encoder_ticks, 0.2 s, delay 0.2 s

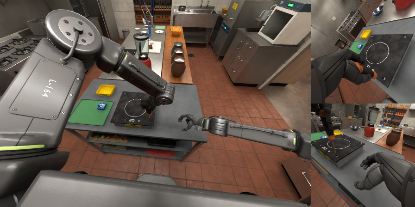R joints 68 62 -106 122 27 -24 89, 418 -117 173, -13 51 -85, 97 25 1, 44, tips 12 11 104, 20 67 105, 5 68 105, -8 34 55, -18 33 50. L joints 113 5 -132 105 90 -81 158, 464 76 252, 0 0 -100, -42 -91 1, 24, tips 14 -19 104, 20 -55 105, 5 -58 105, -9 -36 47, -18 -35 43. Torso joints 917. Base. Head 6 51. Camera 129 5 721, 62 6 -78, 10 -99 0
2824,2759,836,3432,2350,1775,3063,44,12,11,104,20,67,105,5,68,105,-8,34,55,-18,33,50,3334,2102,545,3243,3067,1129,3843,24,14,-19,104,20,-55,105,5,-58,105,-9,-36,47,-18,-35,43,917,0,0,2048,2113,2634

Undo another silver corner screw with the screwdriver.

2825,2760,836,3435,2351,1774,3062,44,12,11,104,20,68,105,5,67,105,-8,34,55,-18,33,50,3341,2066,524,3191,3162,1128,3890,9,14,-39,99,19,-48,103,5,-47,102,-9,-35,47,-18,-35,43,917,0,0,2048,2113,2634
